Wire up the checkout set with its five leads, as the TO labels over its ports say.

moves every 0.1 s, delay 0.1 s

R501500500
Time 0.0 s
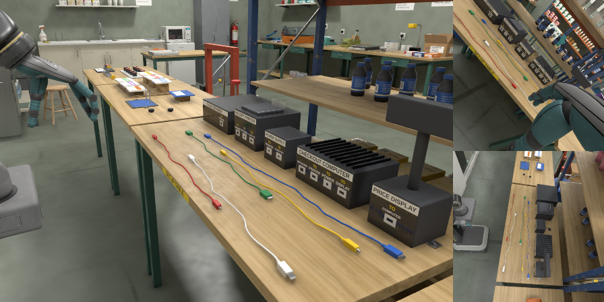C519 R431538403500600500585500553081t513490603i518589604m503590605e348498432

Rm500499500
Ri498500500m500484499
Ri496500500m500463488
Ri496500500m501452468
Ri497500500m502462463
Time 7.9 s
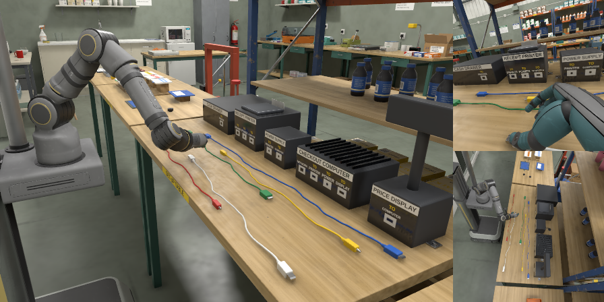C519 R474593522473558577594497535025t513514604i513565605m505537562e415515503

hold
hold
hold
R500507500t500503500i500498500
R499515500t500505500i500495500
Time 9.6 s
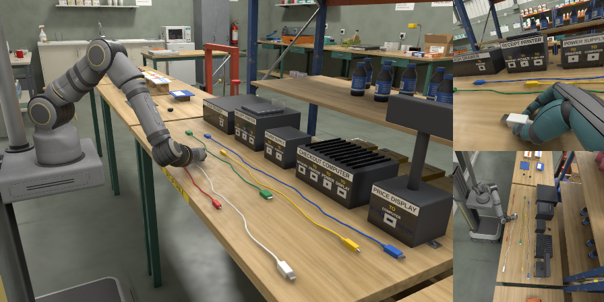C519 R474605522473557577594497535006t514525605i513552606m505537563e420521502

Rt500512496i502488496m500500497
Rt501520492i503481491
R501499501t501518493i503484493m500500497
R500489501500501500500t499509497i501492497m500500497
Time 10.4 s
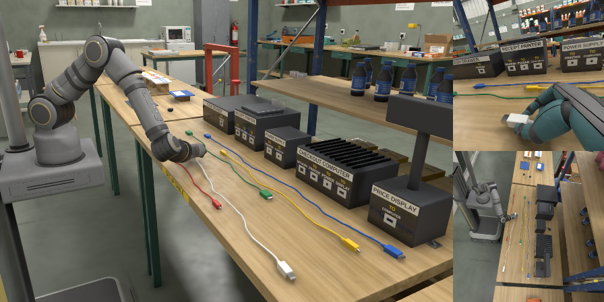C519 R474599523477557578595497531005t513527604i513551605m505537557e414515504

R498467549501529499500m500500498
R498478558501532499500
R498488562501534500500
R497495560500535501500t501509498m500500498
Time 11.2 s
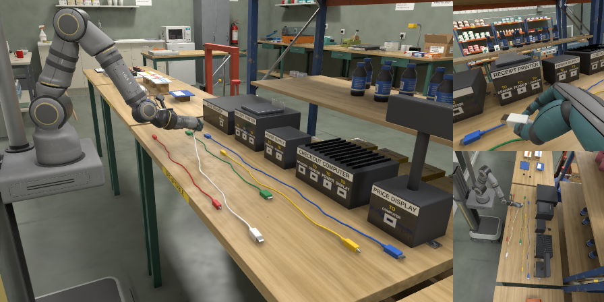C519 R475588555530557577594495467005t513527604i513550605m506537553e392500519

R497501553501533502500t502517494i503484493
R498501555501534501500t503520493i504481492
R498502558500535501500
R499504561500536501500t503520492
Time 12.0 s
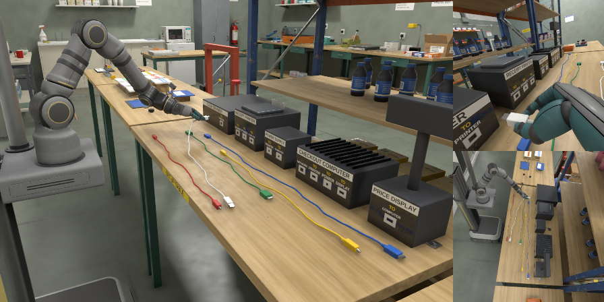C519 R477589590572556541552496415004t514527604i513550605m506538553e397514548

R517523531500517501500t501511497i502489496
R517520520501511501500t501514495i502487495
R515516512t501513496i502488496
R511511507t501509497i501492497
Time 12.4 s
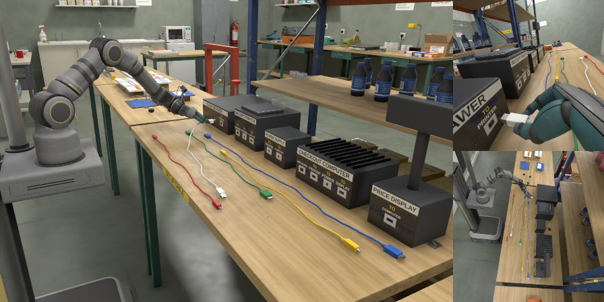C519 R482596599577558527536496407005t514527604i513550605m506538553e403526557

hold
hold
hold
hold
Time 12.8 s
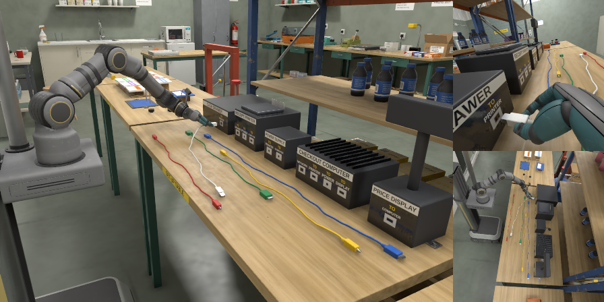C519 R484598601577558527535497406005t514527604i513551605m506538553e404529558

hold
hold
R501499499
R501498498
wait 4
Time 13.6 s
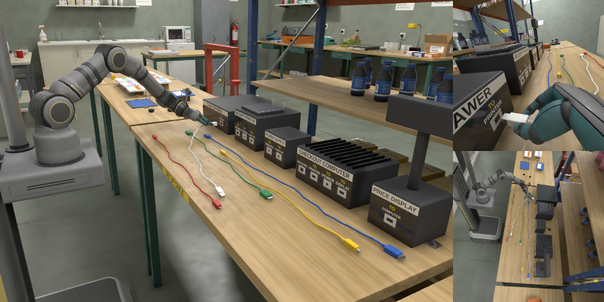C519 R484598600577557527535497406005t514527604i513551605m506538553e404528558

R502500501498500501500
R504500503498499502500
R505500503498499503500
R505500502
R505500502
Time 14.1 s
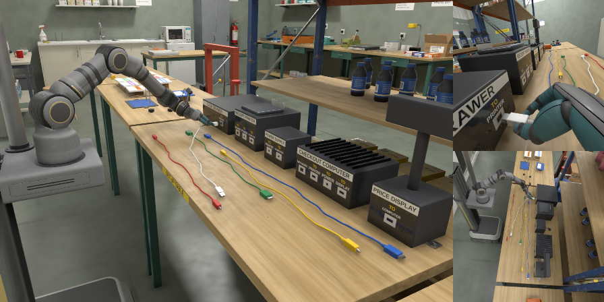C519 R485598601576560526535496407005t514527604i513551605m506538553e404529558

R505500502
R505500502
R506500502
R506500502
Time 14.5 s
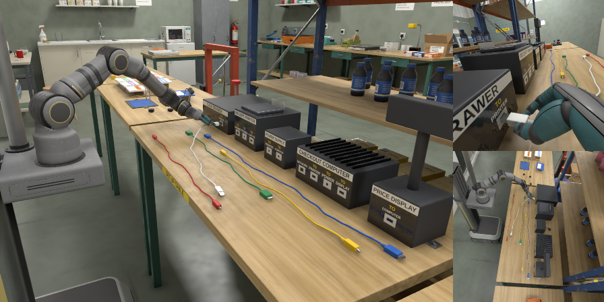C519 R486598602576560526535496407005t514527604i513551605m506538553e405530558

R506499503
R507499503i502490497
R507500504t502511497i502488496
Rt502513496i502485495
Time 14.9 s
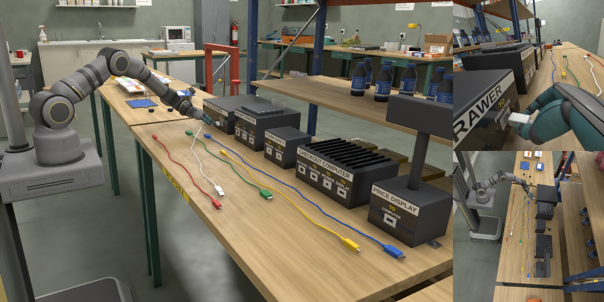C519 R488598603576560526535496407005t513527604i513551605m506538553e406532558

R504500502t503515495i503483494
Rt503517494i503481493
Rt504518493i504479491
hold
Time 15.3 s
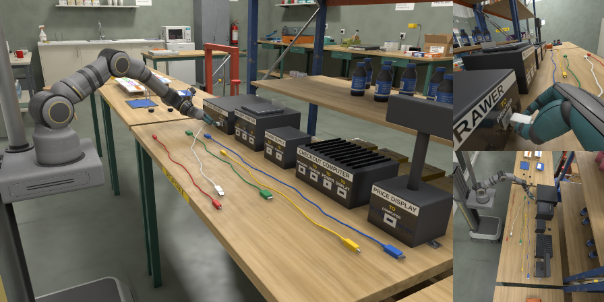C519 R488598603576560526535496407004t513528604i513551605m506538553e406532559

Ri504480491
hold
Rt503519493i504479491
R503500501t504527488i506473486
R505500502t504528487i506472485
R507500504t504529486i506471484
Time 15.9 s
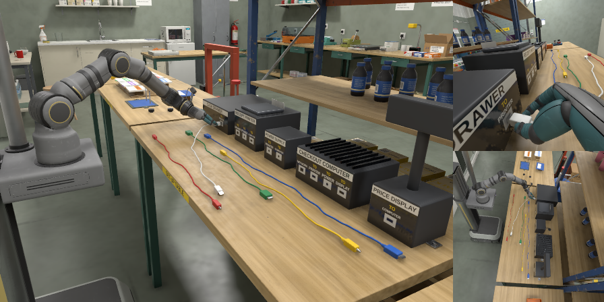C519 R488598603576560526535496407004t514528604i513550605m506538553e406532559

R508500504
R509500504500498499500
R510500503500495499500
R510500502500493499500
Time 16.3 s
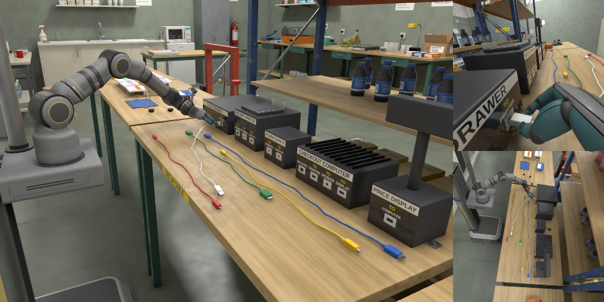C519 R489598604576560526536496407003t513529603i513551605m506538553e406533559

R510500502500492500500e498495499
R510501502t504527486e498497499
hold
hold
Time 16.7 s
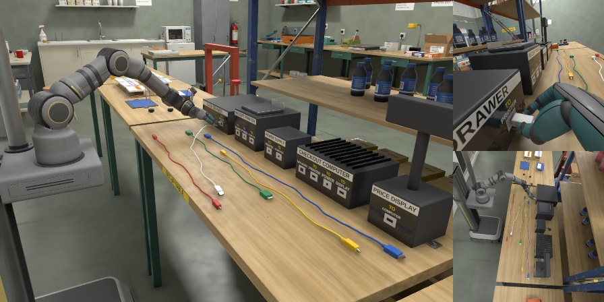C519 R490597604574560531542496409003t511530603i513551605m506538553e406531558

hold
hold
hold
R506501503501499500500
R507501503502499501500
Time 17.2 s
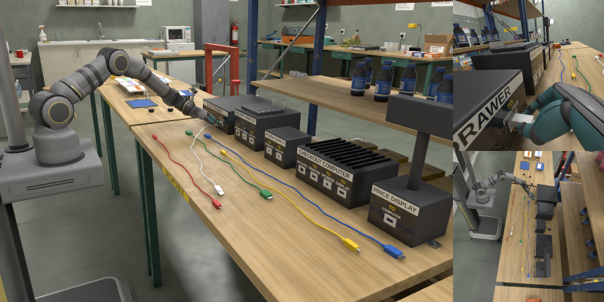C519 R490597604573560531542496409002t511530603i513551605m506538553e406531558

R508501503
hold
hold
hold
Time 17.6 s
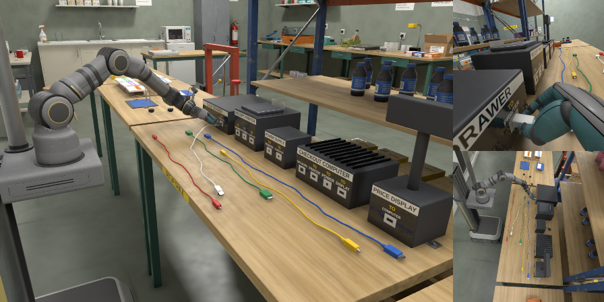C519 R491597604573560533542498410002t509530603i513551605m506538553e406531558

hold
R503501501t503514495i503483494
R501500499t501500500i500499500
R500500499t500499500i500501500
Rt500499500i500501500
Rt500499500i500502500
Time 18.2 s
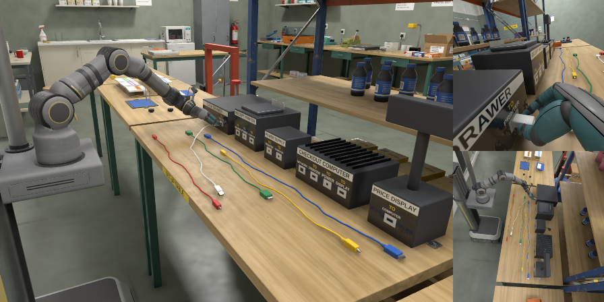C519 R491597604573560533543498410006t509528603i513553606m506538553e406530557

Rt500498500i500502500
Rt501490500i500509499m500498503
Rt503489501i500507500m500499503
Rt503492501m500498506
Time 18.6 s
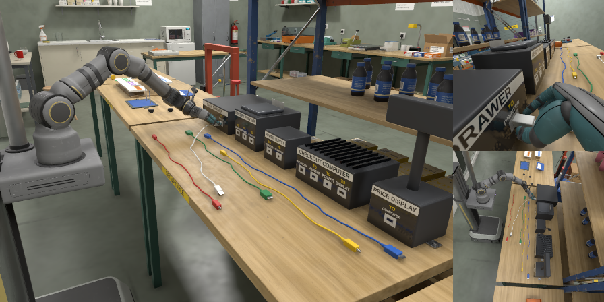C519 R491597604573560533543498410015t510521603i513560605m506537555e406530557

R500499499t502497501i500501500m500499506
R495494496t501496501i500504500m500500505
R487487492m500501504
R479479482499498503500
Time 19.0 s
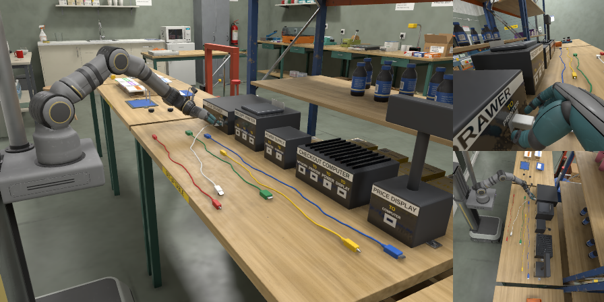C519 R490596603573560533543498410022t512515605i513564605m506536561e405528557

R474472471497494507500
R477471454493489513500
R483474438490484518500
R493481428486481521500
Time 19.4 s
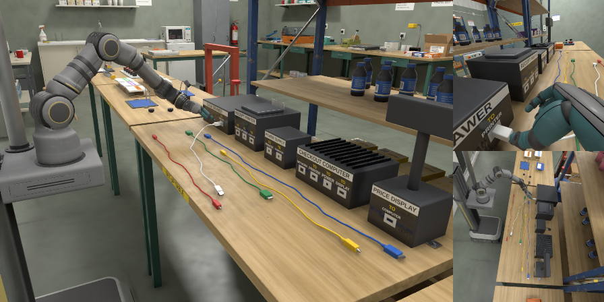C519 R482588592563569536551498414024t512514605i513565605m506537562e399514546

R501489424484479522500
R507494426482478521500
R510497429481477521500
R511498432480477520500
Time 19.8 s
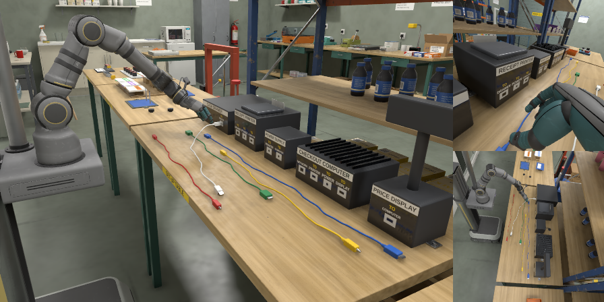C519 R483586570538586533569497428024t512514605i513565605m506537562e395504530

R511498435479477519500
R511499438477477517500
R511499439476477515500
R510500440475477514500
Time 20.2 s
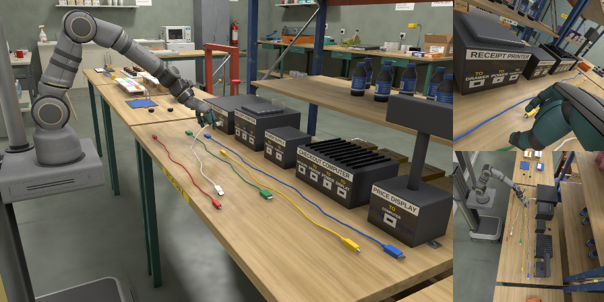C519 R485586550515597519585497447024t512514605i513565605m506537562e395502522

R510500441474476513500
R509500442473477511500
R509501442473477510500
R508501442472477508500
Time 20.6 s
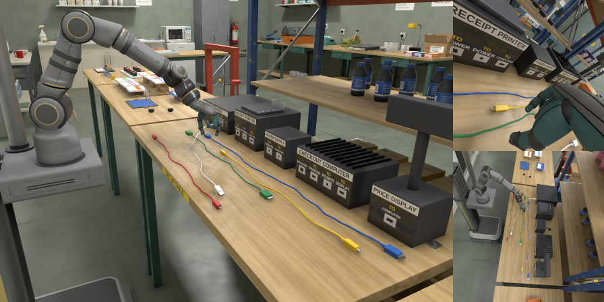C519 R488587532502600494595496469024t512514605i513565605m506537562e396502518

R508501441472477506500
R508501440472477504500
R507502439472477503500
R507503437471477501500
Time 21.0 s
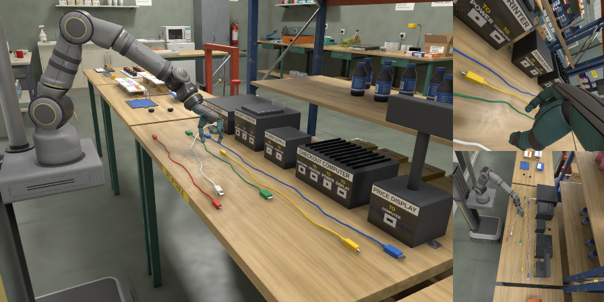C519 R490587513502594466600496494024t512514605i513565605m506537562e397502515

R507504434471478499500
R507506433472478497500
R507508432473479496500
R506511436476481496500
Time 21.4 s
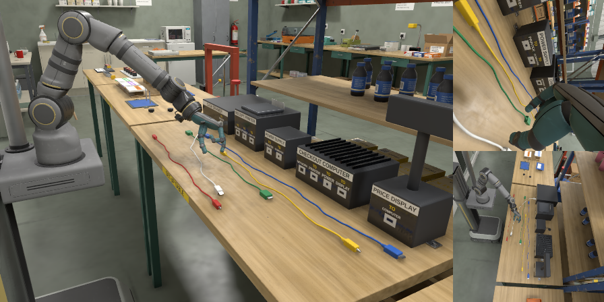C519 R493588492514580441598496518024t512514605i513565605m506537562e398503513

R505514441479483496500
R504515451484486496500
R504514460488488496500
R504511470492491497500
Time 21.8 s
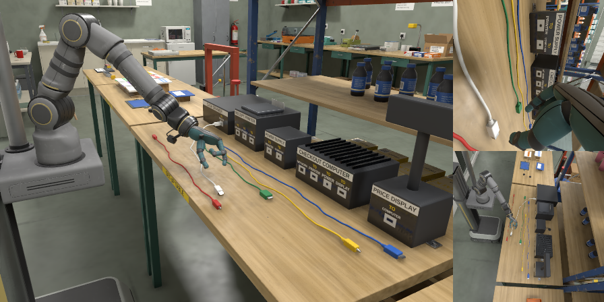C519 R495592475527566430594497534024t512514605i513565605m506537562e402505507

R503508479494494498500
R502504487496496498500
hold
hold
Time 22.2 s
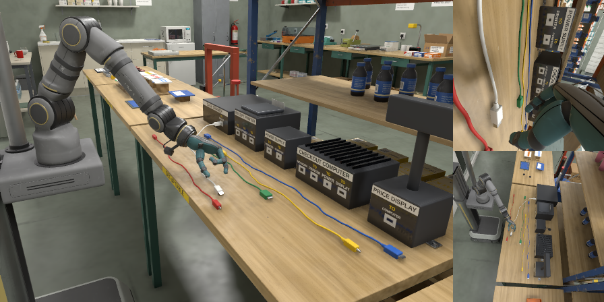C519 R496593470533562429592497539024t512514605i513565605m506537562e404507503

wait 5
R500501500
hold
hold
hold
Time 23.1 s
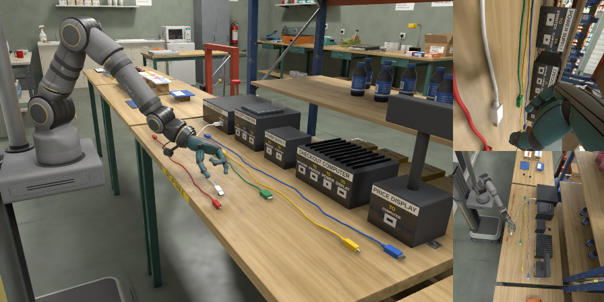C519 R496594470533562429592496539024t512514605i513565605m506537562e404507503

R501507501t500503500i500499500
R501514501t500507500i500495500
R501522501
R501525501t500506500i500495500
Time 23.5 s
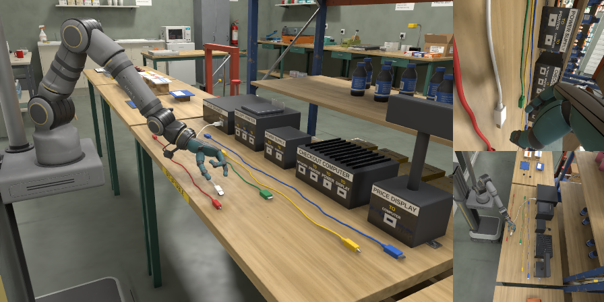C519 R496597470533562429592496539018t512519605i513562605m506537562e406508502

R501524500t500505500i500495500
R501521500t500505500i500495500
R501515500t500505500i500495500
R500511501500500501500t500505500i500494500
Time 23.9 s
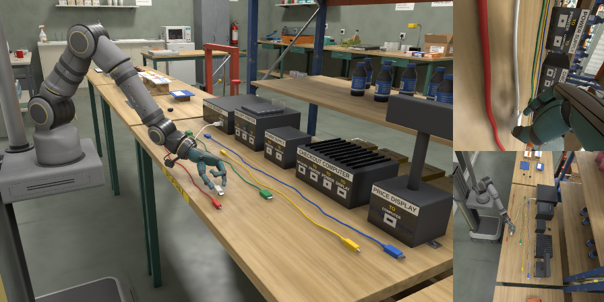C519 R496604470533562429592496539009t513525605i513556605m506537562e410511501

Rt500505500i500494500
R500503501t500505500i500494500
Rt501504499i501496499
Rt502512496i502488496m500500498
Rt503519492i504481492m500500497
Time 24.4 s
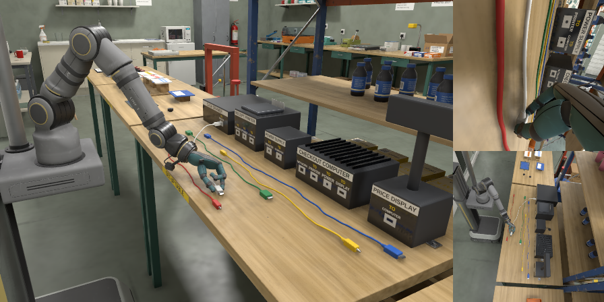C519 R496605470533562428592497539004t512528605i513552606m506537562e411512501

Rt503522491i504479491
Rt503522491i503478491m500500497
Rm500500497
hold
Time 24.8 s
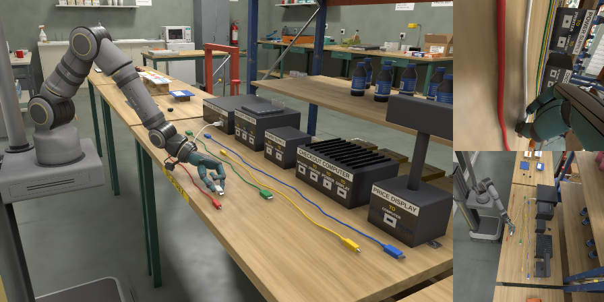C519 R496605470533562428592497539002t512529604i515552606m506537558e411512501

Rm500500497
R500501500
R500492501500499501500
R499480502500497501500t506521491m500500498
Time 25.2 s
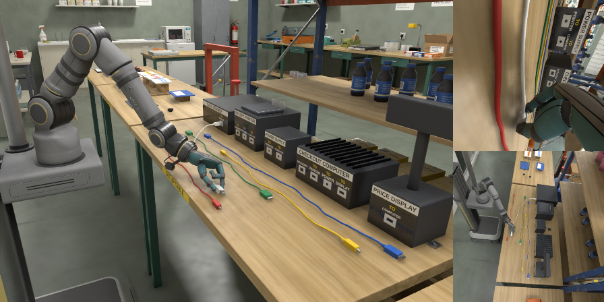C519 R496604470533562428592497539002t510530604i517551606m506537555e410512501

R499465510500491500500
R498456521500485500500
R497459539500477500500t508521492i500478490m500501498
R496468555500471500500
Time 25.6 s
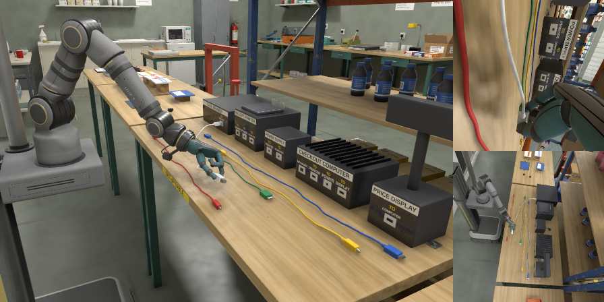C519 R496594475541562433586497550002t511530604i516552606m506537554e402506501

R496480564500467500500
R496489568500465500500i504479491e482493489
R496495568500464500500e489498485
R496498566500463500500t500521491
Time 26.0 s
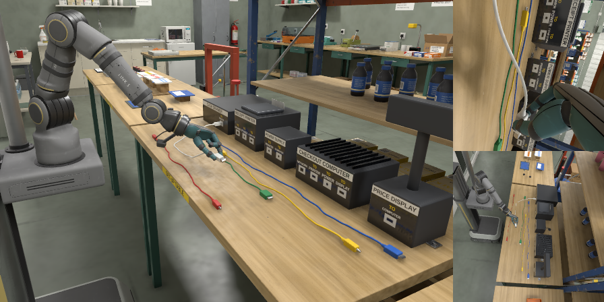C519 R495588495561562451564497576003t518529605i513551605m506538552e395503500

R496499564500463500500
R497500563501463501500
R497500562501463501500t498521491
R498500562501463501500
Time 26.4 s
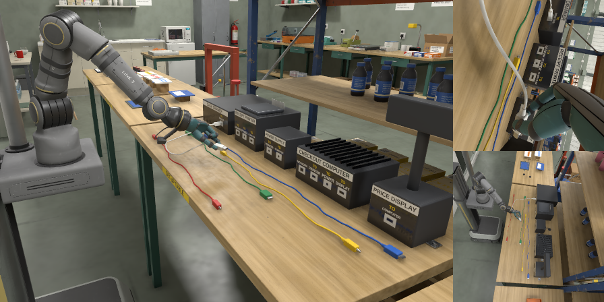C519 R494588515575562477532498595003t518529605i513551606m506538552e395504494

R498500562500463500500
R498500563500463500500
R498500564500463500500
R499501566500463500500
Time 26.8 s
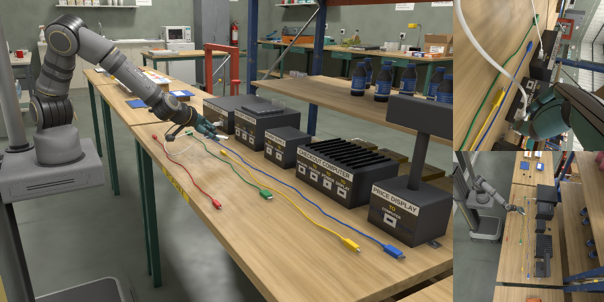C519 R494588534578562506494497600003t516529605i513551606m506538552e401508492

R501503568500464501500
R505507567500466501500
R510512562500470500500t498521491
R515517553500475500500
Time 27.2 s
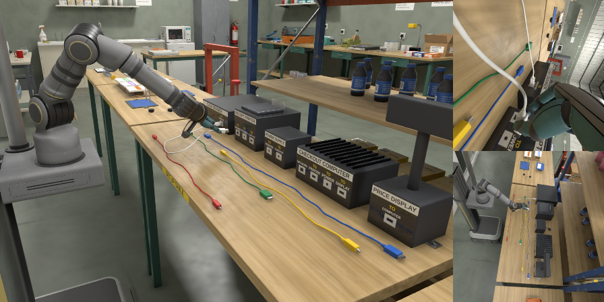C519 R494589555571562534459497591003t516529605i513552606m506538552e412515496

R518521539500482500500
R519522527500488500500
R516519516
R512514509
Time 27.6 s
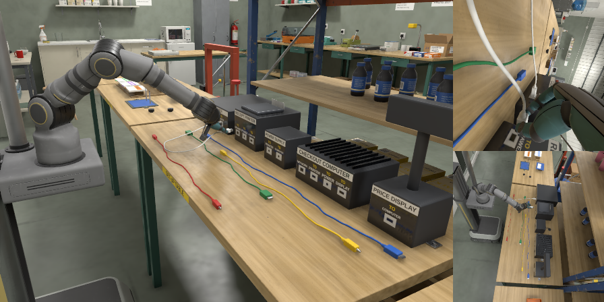C519 R500595566564562545445497583003t511529604i514551606m506538552e423525501

R507508504
R504504502t504521491i503478490
hold
hold
